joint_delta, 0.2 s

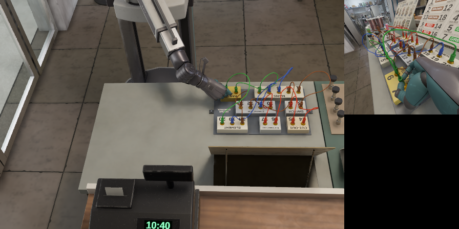R joints -30 69 83 55 -57 -27, 454 435 41, -57 40 -72, 67 74 -12, 0, tips 18 37 104, 19 58 103, 7 33 79, -8 30 72, -17 30 63. Torso joints 696. Base. Camera 1809 494 1484, -63 -15 -76, -13 99 -9

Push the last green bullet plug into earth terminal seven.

R499498501501502498500t503525481i505480484m500499496r500499496l501500497
